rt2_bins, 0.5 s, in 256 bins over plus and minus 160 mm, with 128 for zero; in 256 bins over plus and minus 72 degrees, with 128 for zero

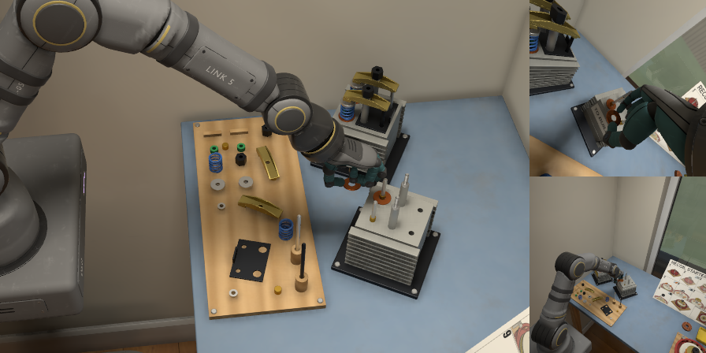R 578 30 125, 0 0 -100, 100 -10 0, 12, tips 14 21 91, 14 56 92, 5 37 55. Base. Camera 355 -720 1071, 8 64 -77, 99 -12 0

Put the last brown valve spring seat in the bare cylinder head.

0 138 112 145 128 128 92 255 128 128 128 128 128 128 128 128 128 128 128 128
